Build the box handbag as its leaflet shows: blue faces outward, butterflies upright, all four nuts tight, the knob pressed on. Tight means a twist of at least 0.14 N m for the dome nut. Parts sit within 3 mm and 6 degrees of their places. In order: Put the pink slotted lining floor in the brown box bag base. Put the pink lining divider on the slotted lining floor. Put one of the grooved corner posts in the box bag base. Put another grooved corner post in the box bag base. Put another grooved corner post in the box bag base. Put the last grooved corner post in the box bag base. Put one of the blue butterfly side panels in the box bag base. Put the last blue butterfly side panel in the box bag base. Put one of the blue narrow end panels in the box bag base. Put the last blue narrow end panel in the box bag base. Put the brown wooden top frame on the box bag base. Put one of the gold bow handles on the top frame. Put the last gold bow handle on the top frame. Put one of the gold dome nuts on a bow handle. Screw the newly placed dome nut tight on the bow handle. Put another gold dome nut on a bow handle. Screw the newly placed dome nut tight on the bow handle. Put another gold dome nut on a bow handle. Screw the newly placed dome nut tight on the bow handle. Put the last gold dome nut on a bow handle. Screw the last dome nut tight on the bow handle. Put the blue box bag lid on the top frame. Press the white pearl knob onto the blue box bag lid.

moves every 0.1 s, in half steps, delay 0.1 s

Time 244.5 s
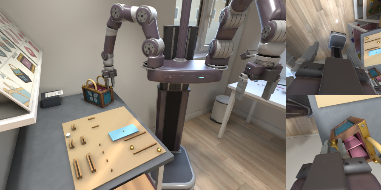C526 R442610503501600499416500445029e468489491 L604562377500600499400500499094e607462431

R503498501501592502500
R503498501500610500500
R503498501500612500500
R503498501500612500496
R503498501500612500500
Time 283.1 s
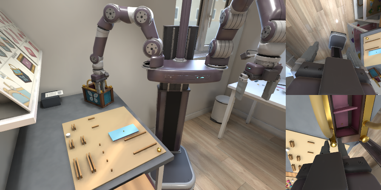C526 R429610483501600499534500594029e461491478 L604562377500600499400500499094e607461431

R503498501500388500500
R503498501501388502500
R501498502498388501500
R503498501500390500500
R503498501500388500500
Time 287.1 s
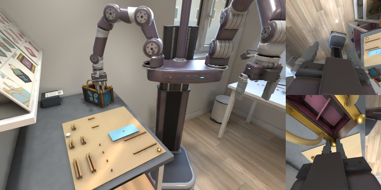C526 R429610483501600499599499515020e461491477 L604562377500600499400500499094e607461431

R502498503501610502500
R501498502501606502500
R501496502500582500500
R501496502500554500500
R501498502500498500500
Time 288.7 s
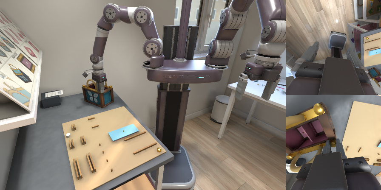C526 R429610483501600499569499427020e461490477 L604562377500600499400500499094e607461431

R503498501500560500500
R503498501500560500500
R501498502500542500500
R501498502500518500500
hold
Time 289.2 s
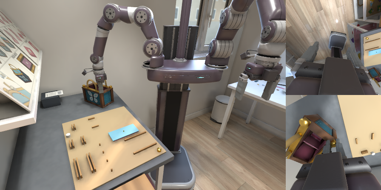C526 R429610483501600499534499406019e461490478 L604562377500600499400500499094e607461431

hold
R501498502500520500500
R501498502500536500500
R501498502500528500500
hold
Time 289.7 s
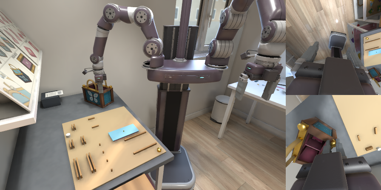C526 R429610483501600499518499402019e461490478 L604562377500600499400500499094e607461431

hold
R503498501500502500511
hold
hold
hold
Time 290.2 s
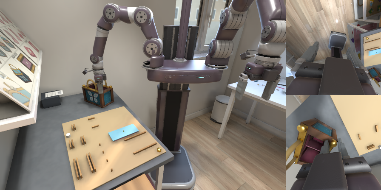C526 R429610483501600499516499401030e461490478 L604562377500600499400500499094e607461431

R503494501
R503472501
R503446498500498500500
R508436490501494502500
R515440480500488500500
R523458463500478500500
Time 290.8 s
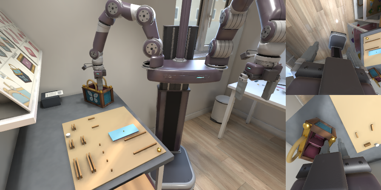C526 R430599481500600500519500402030e467481475 L604562377500600499400500499094e607461431

R531480450502470499500
R536498439500464500500
R540508431499460498500
R552516416499450498500
R562520402500442500500
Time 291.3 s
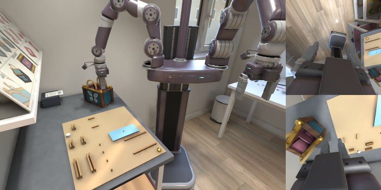C526 R439597466500600501549500413030e472478465 L604562377500600499400500499094e607461431

R569522395498436501500
R573524394497434499500
R576524399497434499500
R578522401497436499500
R582522403498436497500
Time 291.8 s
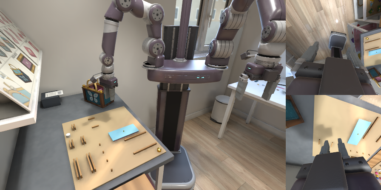C526 R457603439499600501589501455030e479480447 L604562377500600499400500499094e607461431

R585522405498434497503
R589524407497434499500
R592524411497434499500
R595522416498434497500
R598522421498436497500e563526443 Le502500499
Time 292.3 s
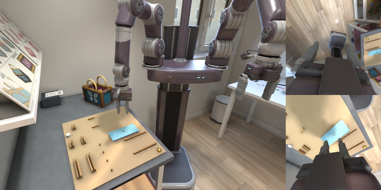C526 R480609414499600502599501514033e492485427 L604562377500600499400500499094e607461431

R599524422498436497500e566526448
R600522427498438497503e567528452
R593520434498442497500
R583518444498450497504
R580520447498452497500
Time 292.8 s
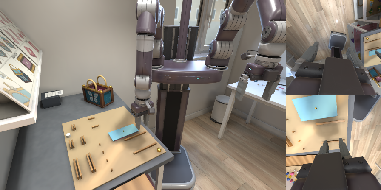C526 R505615395499600501576500564037e509492415 L604562377500600499400500499094e607462431

R577528450499454498500
R566544458499462498500
R547556470499472498500
R528558484498484497500
R513550494496492498500
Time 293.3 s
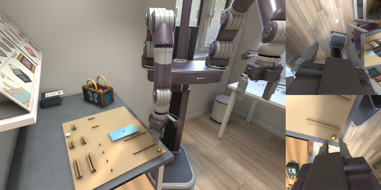C526 R521626384499600501551499586037e519504407 L604562377500600499400500499094e607462431

R503530498
hold
hold
R501498502500500500500
hold
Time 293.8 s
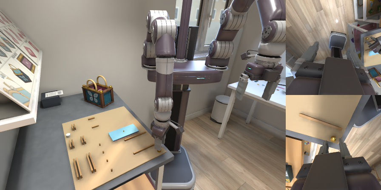C526 R522632384500600500549500587037e520508406 L604562377500600499400500499094e607462431

hold
hold
hold
R497498502
hold
hold
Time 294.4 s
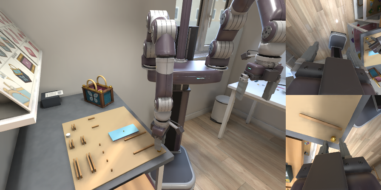C526 R521632384500600500549500587037e520508406 L604562377500600499400500499094e607462431

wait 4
R499518503
R501536502
R501536502
R501524502
R499512503
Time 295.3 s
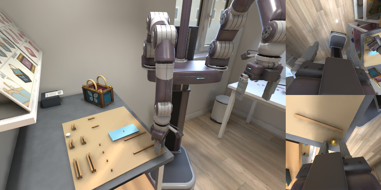C526 R522638384500600500549500587037e520514404 L604562377500600499400500499094e607462431

hold
hold
R499498503500500500463
hold
hold
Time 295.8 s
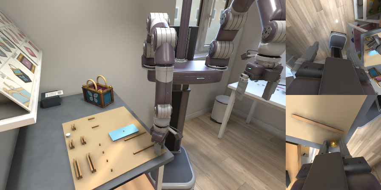C526 R521639384500600500549500587020e520514403 L604562377500600499400500499094e607462431

hold
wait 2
R500468500
R498434501500498500500
R490402510500494500500
R477388520502492499500
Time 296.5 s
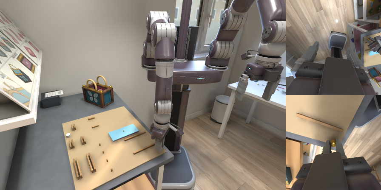C526 R521630384500600500548500588019e519503407 L604563377500600500400500499094e607462431

R460392530502486499500
R442410542503478501500
R422432556503470501500
R405452567503466501500
R397470576501462502500
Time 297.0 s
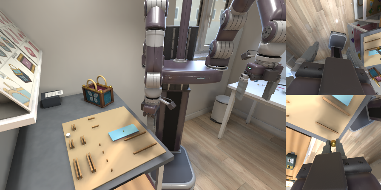C526 R506607394501600500530500595019e507483422 L604562377500600500400500499094e607462431

R394478579501458502500
R395482584502458503500
R398484589502458503500
R402484591502458503500
R405482594502458503500
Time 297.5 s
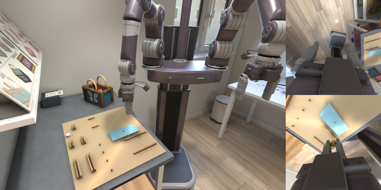C526 R479601415501600500492501600019e491478437 L604562377500600500400500499094e607462431

R408482599502458503500
R411482604502458503500
R415482606504458502500e467494566 Le500498500
R418482607503456501500e469498565
R423482611503456501500e470498562
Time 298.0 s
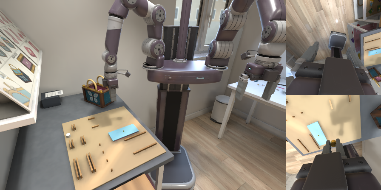C526 R455597440501600499455501589019e480476454 L604562377500600500400500499094e607462431

R427482613504458502500e471500561
R428482615502458503500e474500561
R432482617502458503500e474504561
R435482617503458501500e475508559
R436482619503456501500e472512558
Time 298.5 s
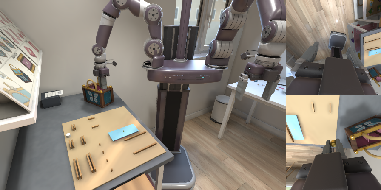C526 R436593470500600499424501565019e472477471 L604562377500600500400500499094e607461431

R436482619503458501500e472516558
R436482619504458502500e471520556
R436482616504458502500e471526556
R436482616501458502500e469532558
R440488614501458502500e466540560
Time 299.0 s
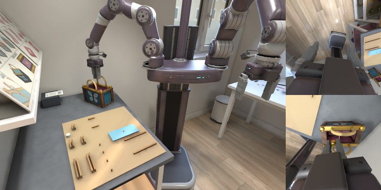C526 R418589500500600499405501531019e464483486 L604562377500600500400500499094e607461431

R442496607501462502500e464546556
R452516589501468502500e465554548
R464538568501476502500e469564540 Le500500500
R477560547504484502500
R486570529504490502500
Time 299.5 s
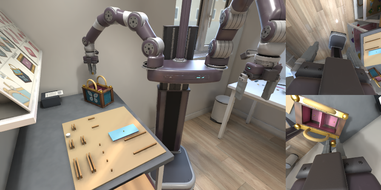C526 R405594523501600499400501503019e455498499 L604562377500600499400500499094e607461431

R495562513501494502500
R499544506
R501522502
hold
R503498498
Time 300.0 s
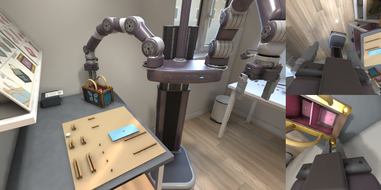C526 R404606526500600499400500499019e453506501 L604562377500600499400500499094e607461431

hold
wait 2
R502498499
R503498498
hold
hold
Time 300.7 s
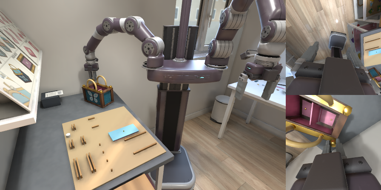C526 R404606526500600499400500499019e453505500 L604562377500600499400500499094e607461431

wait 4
R503500501
R503504501
R503506501
R502506499
R502506499
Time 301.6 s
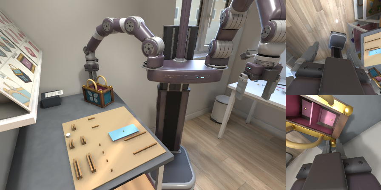C526 R404607526500600499400500499019e452507501 L604562377500600499400500499094e607461431

R502506499
R503508501
R503508501
R502494499
hold
